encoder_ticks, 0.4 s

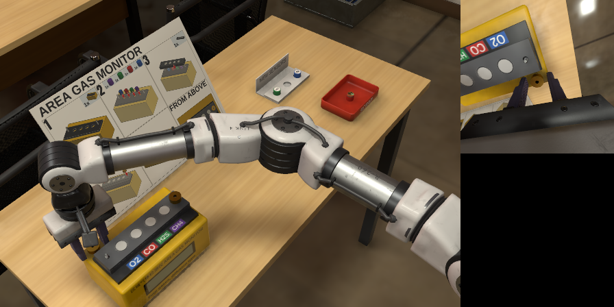R joints 7 94 -88 62 92 -93 65, 834 273 114, 1 1 -100, 17 99 1, 38. Torso joints 611. Base. Camera 276 502 925, 45 -51 -73, -77 -63 -4
2122,3114,1043,2755,3098,994,2790,38,611,0,0,2048

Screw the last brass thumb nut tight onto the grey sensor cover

2122,3114,1043,2754,3098,994,2790,12,611,0,0,2048
